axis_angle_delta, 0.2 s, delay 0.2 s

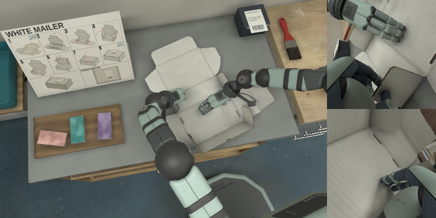R 525 -6 11, 2 5 -100, -2 100 5, 81, tips 14 -15 102, 17 85 105, 5 89 104, -11 90 102. L 606 136 58, 28 3 -96, -2 100 2, 0, tips 14 -31 91, 17 -42 90, 5 -38 55, -8 -34 49. Base. Camera 306 310 1006, 29 -12 -95, -40 -92 -1

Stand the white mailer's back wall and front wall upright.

right position: -0.3 -0.3 -1.6; rotation: -0.82 0.56 -0.11 1.5; gripper: 7.5; thumb: -0.1 0.6 0.2; index: 0.0 0.2 -0.1; middle: -0.1 -0.1 0.1; ring: 0.0 0.0 0.0
left position: -5.1 -0.2 0.0; rotation: 0.61 -0.78 0.13 4.8; thumb: 0.4 -2.3 -1.7; index: 0.4 1.8 -1.5; middle: 0.0 0.0 -0.2; ring: 0.0 -0.1 -0.1
base: 0.0 0.0 0.0
